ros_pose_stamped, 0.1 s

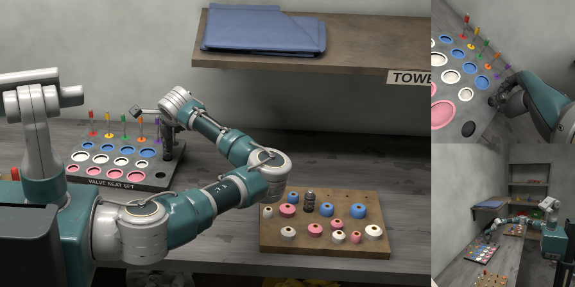R 643 -142 78, 4 1 -100, 98 20 4, 21, tips 15 28 125, 24 64 126, 6 63 126, -10 43 56, -22 42 51. Base. Camera -797 -336 1058, 83 3 -56, 5 -100 2
pose: {position: {x: 0.6426, y: -0.1422, z: 0.0780}, orientation: {x: 0.631, y: 0.775, z: 0.017, w: 0.012}}
gripper: {position: 0.0207}
thumb: {thumb_x: 0.0145, thumb_y: 0.0282, thumb_z: 0.1245}
index: {index_x: 0.0239, index_y: 0.0642, index_z: 0.1256}
middle: {middle_x: 0.0064, middle_y: 0.0635, middle_z: 0.1256}
ring: {ring_x: -0.0102, ring_y: 0.0433, ring_z: 0.0558}
little: {little_x: -0.0221, little_y: 0.0416, little_z: 0.0508}
base: {forward: 0.0000, left: 0.0000, turn_left: 0.000}

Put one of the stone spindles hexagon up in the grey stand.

pose: {position: {x: 0.6420, y: -0.1421, z: 0.0732}, orientation: {x: 0.631, y: 0.775, z: 0.018, w: 0.012}}
gripper: {position: 0.0054}
thumb: {thumb_x: 0.0155, thumb_y: 0.0402, thumb_z: 0.1215}
index: {index_x: 0.0228, index_y: 0.0573, index_z: 0.1236}
middle: {middle_x: 0.0068, middle_y: 0.0584, middle_z: 0.1235}
ring: {ring_x: -0.0108, ring_y: 0.0428, ring_z: 0.0554}
little: {little_x: -0.0214, little_y: 0.0408, little_z: 0.0515}
